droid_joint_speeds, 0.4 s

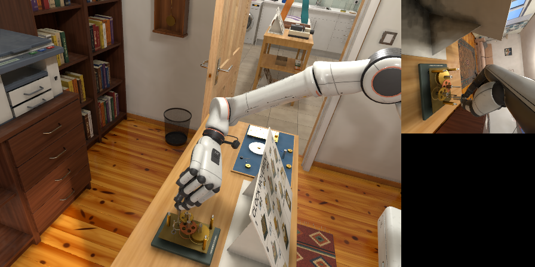R joints 1 49 78 32 86 159, 705 193 944, 45 45 -77, -69 72 2, 0, tips 21 52 177, 23 80 178, 9 63 97, -14 59 85, -31 57 77. Torso joints 572. Base. Camera 445 685 1537, 35 -77 -54, -87 -47 10

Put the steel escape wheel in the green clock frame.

[0.00, 0.04, 0.00, 0.02, -0.03, -0.02, 1.00, -0.003, 0.003, 0.000, 0.000, 0.000, 0.000, 0.000, 0.000, -0.005, 0.000, 0.000, 0.000, 0.001, 0.000, -0.003, 0.000, 0.000, 0.000, 0.000]
